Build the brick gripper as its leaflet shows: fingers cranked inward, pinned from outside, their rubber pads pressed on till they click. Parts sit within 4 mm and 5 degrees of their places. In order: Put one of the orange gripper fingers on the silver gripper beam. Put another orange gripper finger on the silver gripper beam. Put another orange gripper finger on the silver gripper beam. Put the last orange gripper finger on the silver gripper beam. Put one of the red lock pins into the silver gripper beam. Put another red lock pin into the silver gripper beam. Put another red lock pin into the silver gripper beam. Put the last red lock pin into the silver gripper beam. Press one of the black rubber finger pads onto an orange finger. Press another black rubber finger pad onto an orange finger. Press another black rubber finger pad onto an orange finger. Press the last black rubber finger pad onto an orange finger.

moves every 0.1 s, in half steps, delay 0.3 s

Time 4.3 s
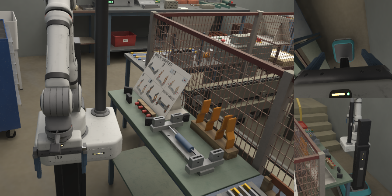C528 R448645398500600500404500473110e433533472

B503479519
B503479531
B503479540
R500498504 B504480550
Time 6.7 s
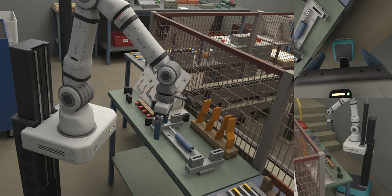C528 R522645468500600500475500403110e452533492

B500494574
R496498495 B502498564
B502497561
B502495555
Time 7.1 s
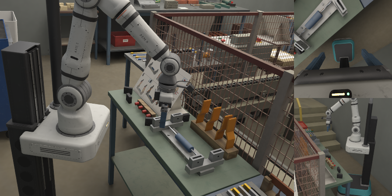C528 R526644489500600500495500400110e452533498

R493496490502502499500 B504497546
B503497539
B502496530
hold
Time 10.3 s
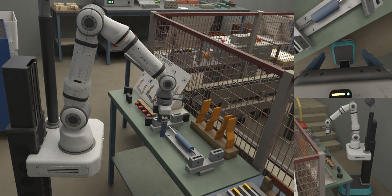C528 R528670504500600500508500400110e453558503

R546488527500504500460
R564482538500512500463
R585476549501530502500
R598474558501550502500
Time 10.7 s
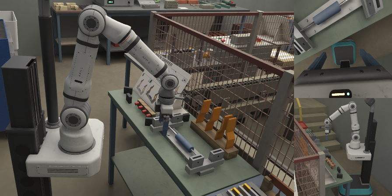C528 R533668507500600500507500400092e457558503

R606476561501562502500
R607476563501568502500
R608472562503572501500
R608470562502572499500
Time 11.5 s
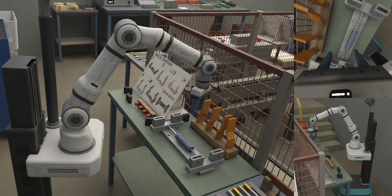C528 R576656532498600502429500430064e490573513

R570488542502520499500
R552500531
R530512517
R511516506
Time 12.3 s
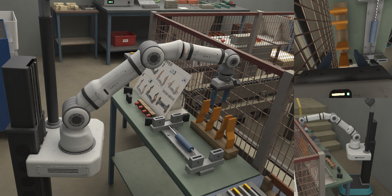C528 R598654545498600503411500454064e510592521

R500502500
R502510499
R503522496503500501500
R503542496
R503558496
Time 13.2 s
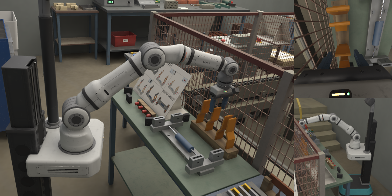C528 R599668545498600504411500454064e512594521

R498514501
hold
R500498500
hold
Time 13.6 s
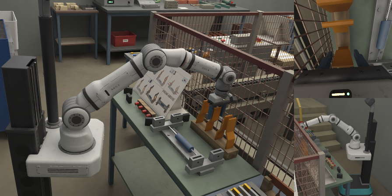C528 R599674545498600504411500454064e513595521

R500500500500500500460
R500498500500500500460
R500498500500500500460
R500500500500500500460
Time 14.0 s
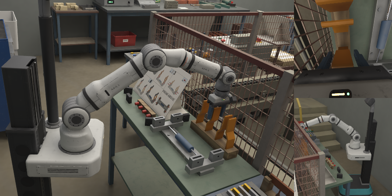C528 R599674545498600504411500454064e513595521

R500500500500500500460
R499500498500500500490
R499498498500500500490
R499488498500500500490
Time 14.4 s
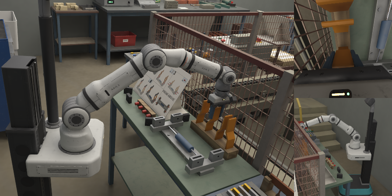C528 R599674545498600504411500454045e513595521

R499472498
R501448497
R499436494
R495438485500494500500
R487444473500484500500
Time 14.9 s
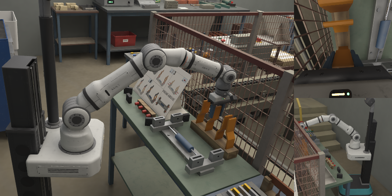C528 R599669545497600504411500454045e512594521

R479452459499462498500
R472464449499442498500
R472474449500432500500
R474480455500430500500
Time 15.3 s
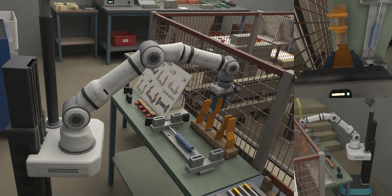C528 R596657538497600503422500437045e509589518

R474484459500428500500
R474484459500426500500
R473484457500426500500
R474486459500426500500
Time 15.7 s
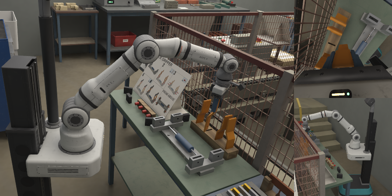C528 R591654528496600502465500406045e503583513

R474486459500426500500
R476486458500428500500
R474488459500428500500
R473488457500426500500
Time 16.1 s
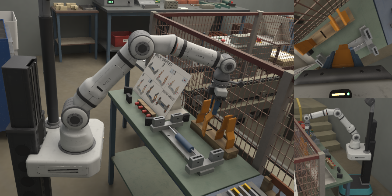C528 R586652520496600500512500401045e498578510

R473488457500426500500
R474486459500426500500
R474486459498426501500
R474486459498426501500
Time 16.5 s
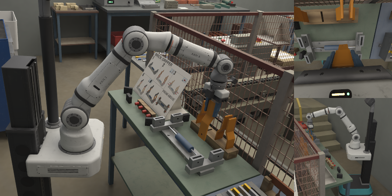C528 R581650511497600498562501422045e492574506

R476486458500428500500
R476486458500428500500
R476486458500426500500
R476486458500426500500
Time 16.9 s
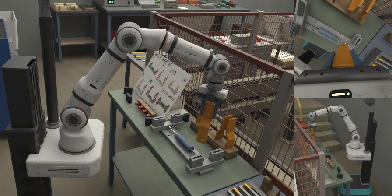C528 R576648503498600497594501465045e487570503

R474484453500428500500
R471486447500432500500
R470490445500448500500
R473498451498466501500
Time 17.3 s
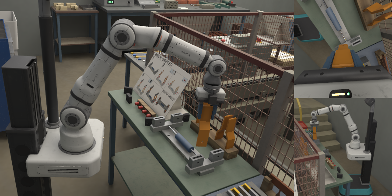C528 R570646492500600497597500525045e481567500

R481508469498482501500
R491514486
R496510497
hold
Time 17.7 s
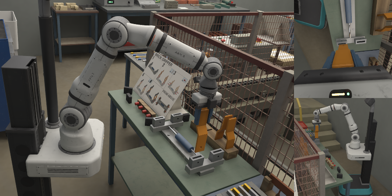C528 R565647483501600497589500546045e477565497

hold
R500496500
hold
R498502501
R498506501
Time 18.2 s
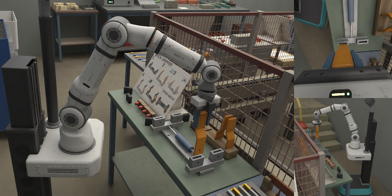C528 R565649483501600497589501546045e477565497

R497508504
R497506504
R496506502
R498508501
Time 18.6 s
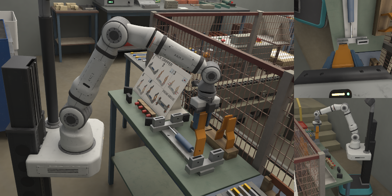C528 R565650483501600497589501546045e477565497

R500508500
R500508500
R498506501
R498508501
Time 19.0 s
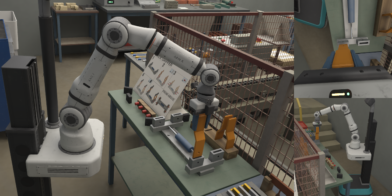C528 R565653484501600497589501546045e478565497

R500508500
R500508500
R500506500
R500506500
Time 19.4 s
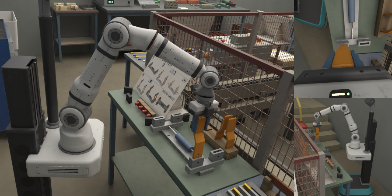C528 R565655483501600497589501546045e478566497

R498508501
R500508500
R500508500
R500508500
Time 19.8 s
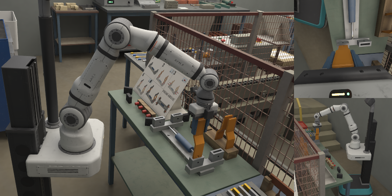C528 R565658483501600497589501546045e479566497

R498508501
R498506501
R498506501
R500508500
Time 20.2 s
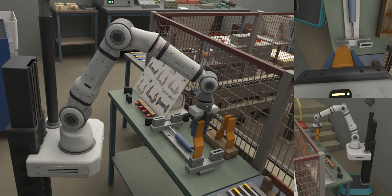C528 R565661483501600497589501546045e480567496

R500508500
R500508500
R498508501
R498508501
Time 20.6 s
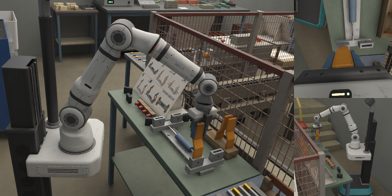C528 R565663483500600497589501546045e481567496

R500508500
R500496500
hold
hold
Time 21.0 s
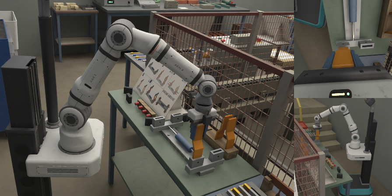C528 R565663483501600497589501546045e481567496

hold
hold
hold
R500500500500500500519
hold
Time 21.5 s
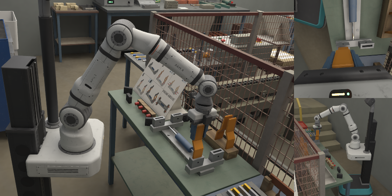C528 R565663483501600497589501546045e481567496

hold
hold
hold
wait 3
R497496504
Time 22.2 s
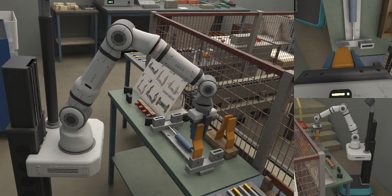C528 R565663483501600497589501546058e481567496

R493488510
R490476520
R484464532
R484454545
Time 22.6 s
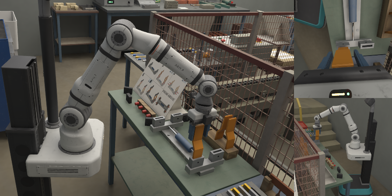C528 R565663484501600497589501546064e480567497

R487444557
R504446565
R531458567
R563476563
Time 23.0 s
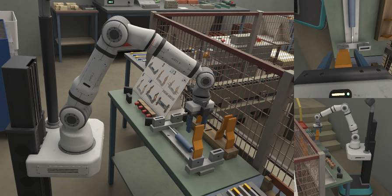C528 R561653493501600497589501546064e474564500

R593496558500498500500
R610510552499498498500
R619514548
R618512544501500497500
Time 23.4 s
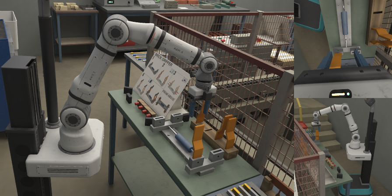C528 R570647505501600497589501546064e483568505

R616512541
R605514537
R584520529
R557526518
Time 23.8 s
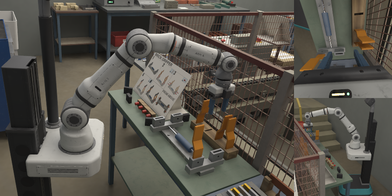C528 R595649515501600496589500546064e506585509

R528526507
R510522502
hold
hold
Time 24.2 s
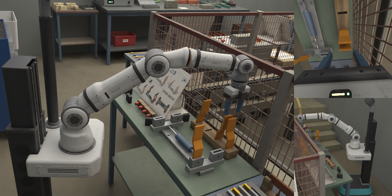C528 R611653521502600497589500546064e518600512

hold
hold
R499510498
R499522498
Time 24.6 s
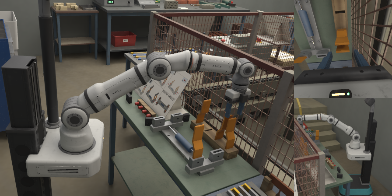C528 R611655521502600497589500546064e518600512

R500538496498500501500
R500552496
R500560496
R501558497
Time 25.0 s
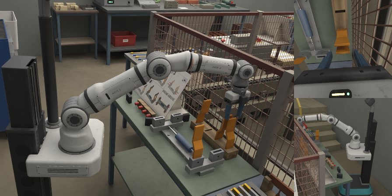C528 R611660521502600496589500546064e519600512

R499544498
R499528498
R499512498
hold
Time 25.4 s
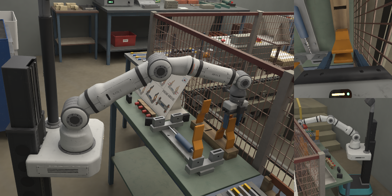C528 R612672520502600496589500546064e520602512

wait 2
R498500501500500500460
R500500500500500500460
R500498500500500500460
R500498500500500500460
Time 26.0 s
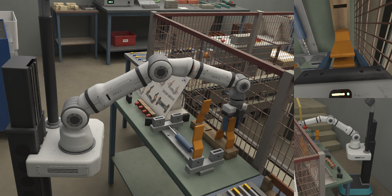C528 R612674520502600496589500546064e520602512

R500500500500500500460
R498500501500500500490
R498494501500500500490
R498482501500500500490
